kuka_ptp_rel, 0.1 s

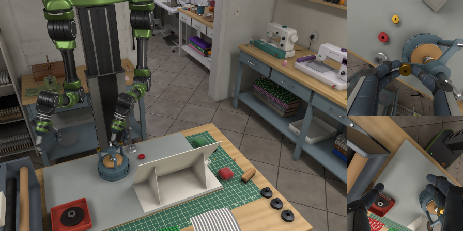R joints 25 0 122 -14 -85 -162, 441 -421 1071, -1 0 -100, -68 73 1, 90, tips 0 -54 146, 12 53 146, -12 53 147. L joints -33 10 98 18 -73 152, 479 -80 1002, -1 1 -100, 48 -88 -2, 21, tips 0 21 145, 12 -17 147, -12 -17 147. Torso joints 779. Base. Camera 1696 -335 1971, -76 35 -55, 42 91 0

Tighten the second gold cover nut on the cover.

R: GRIP(89.9)
L: PTP_REL {A1 -0.09, A2 -0.12, A3 0.13, A4 -0.73, A5 0.35, A6 1.22}
L: GRIP(19.6)
